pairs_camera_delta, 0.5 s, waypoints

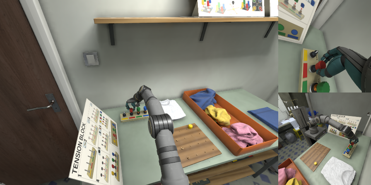R -60 125 872, 1 83 56, -87 -27 41, 29, tips 12 18 105, 20 60 106, 5 60 106. Base. Camera 1482, 0 -83 -56

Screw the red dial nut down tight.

position x=+1 y=+0 z=+0 rotation rx=-0.1 ry=-1.5 rz=-0.7 grip=-21 thumb thumb_x=+0 thumb_y=+6 thumb_z=+0 index index_x=+0 index_y=-6 index_z=+0 middle middle_x=+1 middle_y=-6 middle_z=+0
